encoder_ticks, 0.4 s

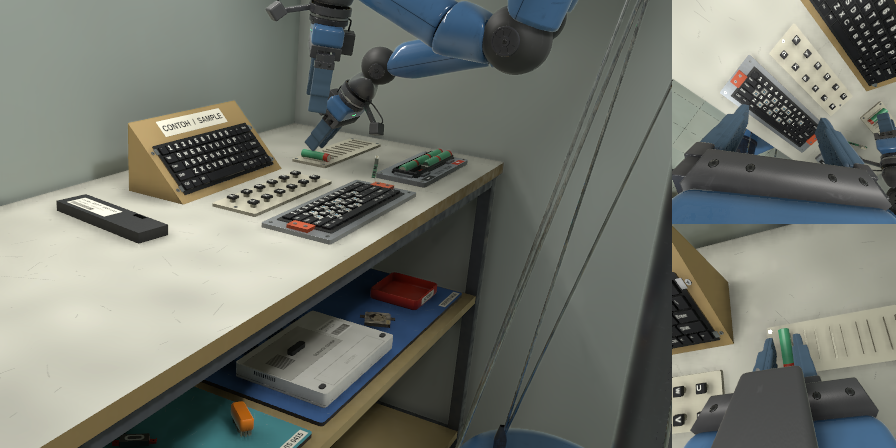R joints -5 14 60 -12 -39 19, 631 -194 46, 60 -7 -80, -13 -99 0, 26. L joints -11 9 103 1 -106 -143, 502 132 205, 12 -4 -99, 43 -90 9, 94. Torso joints 845. Base. Camera -15 1369 443, 33 -89 -32, -93 -37 7
1989,2209,2733,1914,1610,2269,26,1926,2156,3225,2059,844,421,94,845,0,0,2048

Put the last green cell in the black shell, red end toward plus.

1989,2229,2669,1901,1652,2284,26,1926,2155,3226,2059,843,421,94,845,0,0,2048
